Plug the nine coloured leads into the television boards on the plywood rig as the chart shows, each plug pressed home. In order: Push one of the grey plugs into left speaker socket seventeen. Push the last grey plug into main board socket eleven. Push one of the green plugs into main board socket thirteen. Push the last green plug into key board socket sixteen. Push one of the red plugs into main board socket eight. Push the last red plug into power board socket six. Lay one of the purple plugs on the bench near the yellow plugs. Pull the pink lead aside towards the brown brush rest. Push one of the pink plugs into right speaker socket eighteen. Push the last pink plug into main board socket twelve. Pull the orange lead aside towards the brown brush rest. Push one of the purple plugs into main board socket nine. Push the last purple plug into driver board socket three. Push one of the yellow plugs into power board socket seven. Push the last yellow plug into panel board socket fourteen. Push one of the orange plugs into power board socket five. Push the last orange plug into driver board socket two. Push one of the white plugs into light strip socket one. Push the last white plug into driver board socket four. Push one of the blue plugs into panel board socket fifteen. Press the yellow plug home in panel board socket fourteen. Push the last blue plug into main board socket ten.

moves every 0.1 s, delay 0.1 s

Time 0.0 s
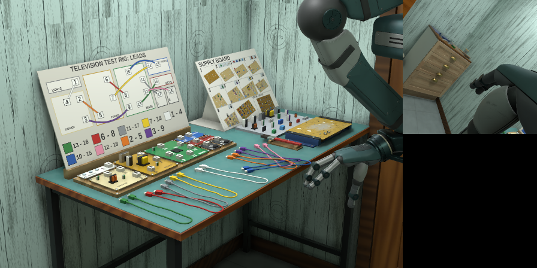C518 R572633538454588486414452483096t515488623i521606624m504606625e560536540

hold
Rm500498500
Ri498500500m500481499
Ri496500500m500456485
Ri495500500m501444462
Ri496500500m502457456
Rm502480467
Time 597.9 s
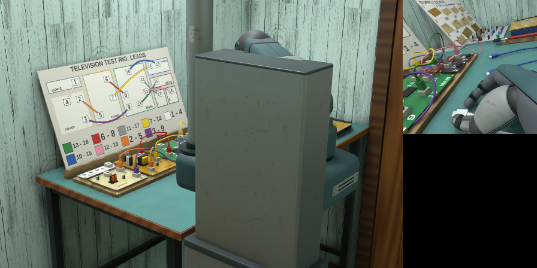C518 R509674689433555550560500580009t520530624i516565626m506544574e534565610

Rt492496501
Rt491497501i499499500
R500504500t494502501i500495500
R501505500t495503500
R501506499t495504500i501494500
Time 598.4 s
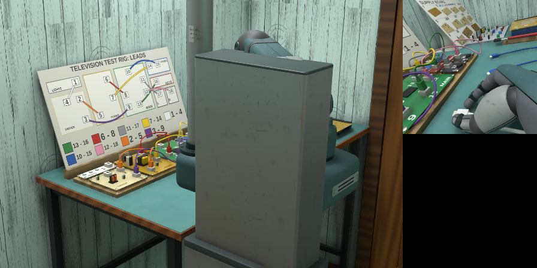C518 R509674689433555550560500580006t521532625i515562626m506544574e534565610

Rt494505500
Ri500499500
Rt494506499
Rt494504498i501494498
R501501500t495509496i502488496m500500498
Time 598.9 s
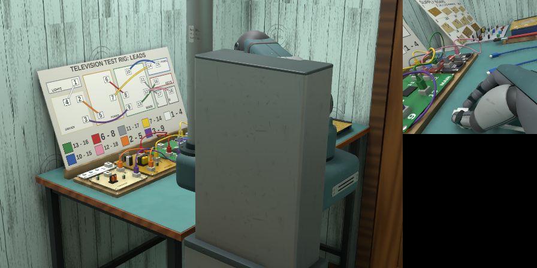C518 R509675689433555550560500580003t522534625i516561626m506544574e534565610

R501492500t495515495i503482494m500500497
R501483500t496518494i503481493m500500497
R501477500500500500500t498513496i501488496m500500497
R500480500t499505498i500496499m500500497
R500489500t500507497i501494497m500500497
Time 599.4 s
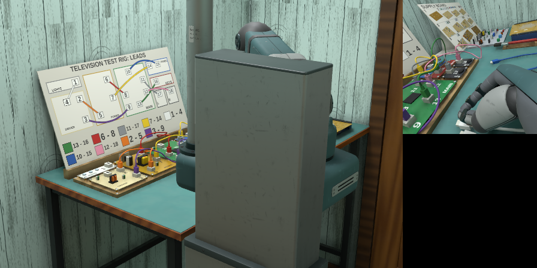C518 R509667689433556549560500580000t516542623i517551623m506544570e535558608

Rt499499502i499502502m500500504
hold
Rm500500505
R503496501t500488500i499511500
R510489504500502500500i499513500
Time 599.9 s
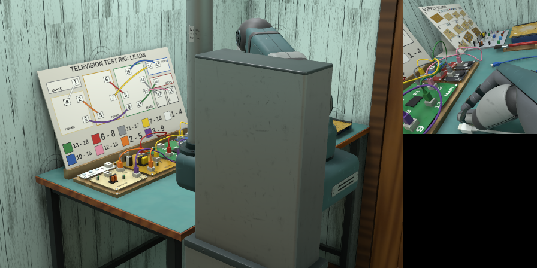C518 R510666689433556549560500580000t515539625i516554626m506544574e535557608

R516487507500503500500i499511500
R518498509500503500500
R516508507500503499500
R509508504
hold
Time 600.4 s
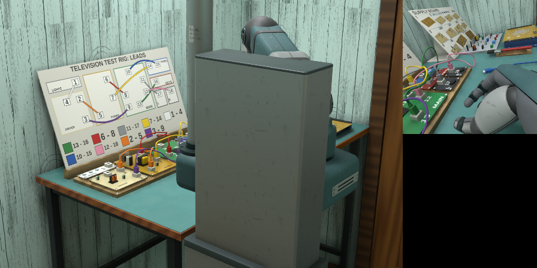C518 R517665692436556552563500578011t515528624i515565626m506544574e539556609

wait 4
R501500500
hold
hold
hold
R490505494500498500500
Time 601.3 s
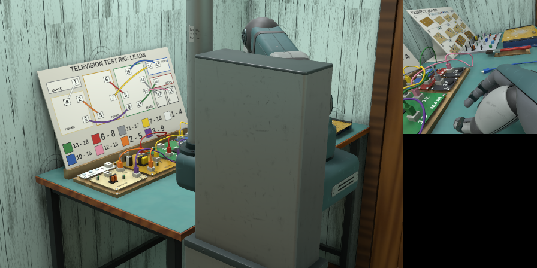C518 R517665692436556552563500577011t515528624i515565626m506544574e539556609

R480512489501496500500
R479516488501496500500
R486518492
R493516496500499501500
R496515498
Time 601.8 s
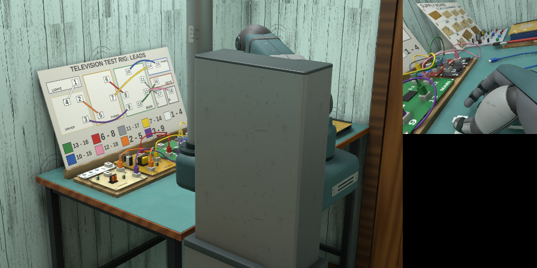C518 R509673688433555550560500580011t517528624i515565626m506544574e535563610

R499510499
R500506499
Rt493498501
Rt492498501
Rt490497501
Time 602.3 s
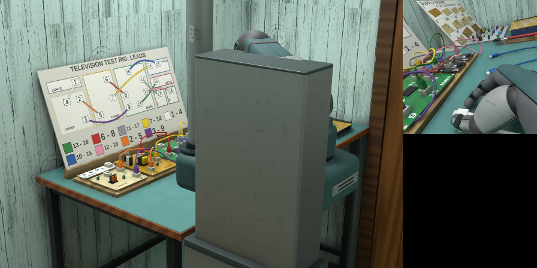C518 R509674688433555550560500580009t521530624i515565626m506544574e534565610

Rt489496500
Rt492504500i500495500
R501505499t494504500
Ri500494500
R502505500t494505500i501494500
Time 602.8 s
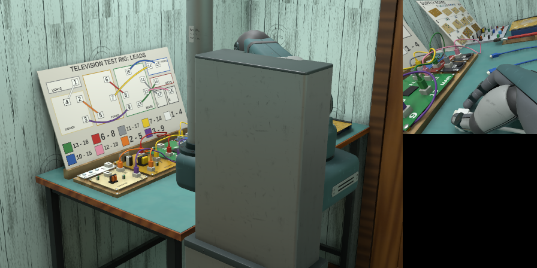C518 R509675688433555550559500580005t522532625i516560626m506544574e534565610

Rt493506500i501494500
Ri501494500
R502504499t493508499i500499500
R502503499t493506498i500495499
R502496499t494512496i502489496m500500498
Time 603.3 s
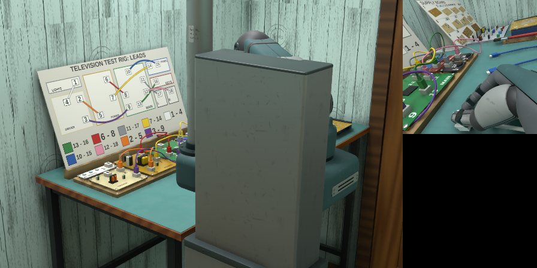C518 R509675688433555550559500580001t522535626i516557627m506544574e534565610

R502487500t495518493i503482493m500500497
R501479500t497518493i504482492m500500497
R500477500t500513495i502490496m500500497
R500484500t499507497i499495498m500500497
Rt500505498i497496498m500500497
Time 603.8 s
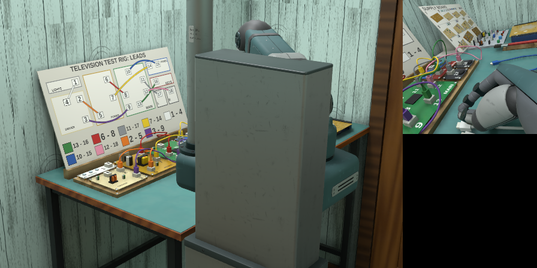C518 R509666688433555550560500580000t515542623i519550624m506544570e535557608

Rt501507497i500493497m500500497
Rt502510496i501491496m500500497
R501499500t501494501i499505502m500500506
R505492504500501500500t501487501i498515501m500500506
R510486509500502500500m500501504
R513493512499502499500i499511500m500500502
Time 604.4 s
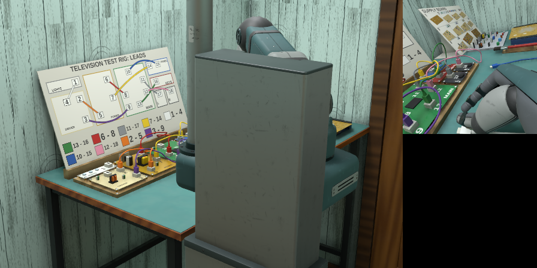C518 R511663690434555551561500580006t515531624i516561625m506544573e536555608

R514506512499502499500
R510509508500502500500
Rm500500501
hold
hold
